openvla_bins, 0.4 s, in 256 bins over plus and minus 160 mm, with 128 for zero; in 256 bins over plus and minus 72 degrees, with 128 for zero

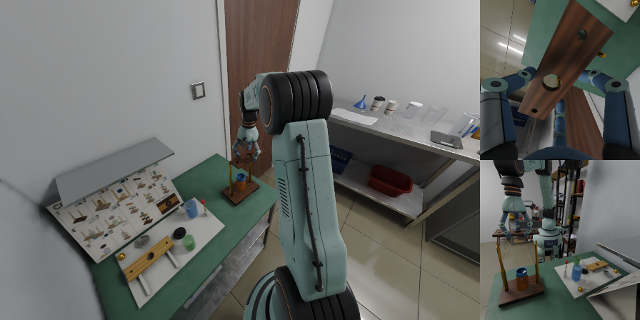R 33 -30 769, -1 76 64, -69 -48 55, 68, tips 0 -49 146, 34 20 145, -32 19 146. Base. Camera 781, 0 -77 -64

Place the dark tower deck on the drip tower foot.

104 116 152 128 128 128 95 128 128 128 128 128 128 128 128 128 128 128 128
